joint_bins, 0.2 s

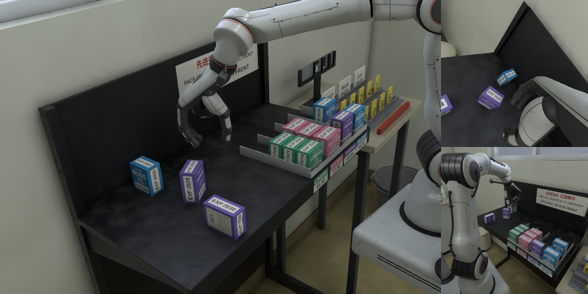R joints -40 5 96 -30 61 -4, 517 344 146, -7 -18 -98, 86 49 -15, 61, tips 21 26 177, 33 107 178, 9 108 178, -14 57 94, -31 55 84. Torso joints 447. Base. Camera -262 942 651, 68 -55 -48, -66 -75 -8

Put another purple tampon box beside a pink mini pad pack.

123 144 113 147 123 123 113 128 128 128 128 128 128 128 128 128 128 128 128 128 128 128 128 128 128 128
